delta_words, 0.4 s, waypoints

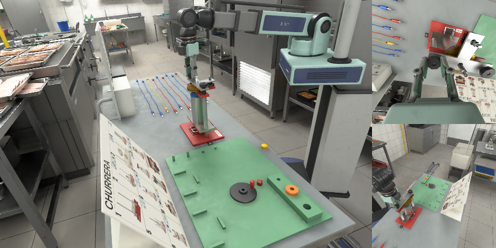R -4 303 991, 0 100 0, 55 0 -84, 29. Base. Camera 568, -5 49 87, 100 9 0

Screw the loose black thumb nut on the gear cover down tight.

R down 1 tipaway 0 open 10 B500500500
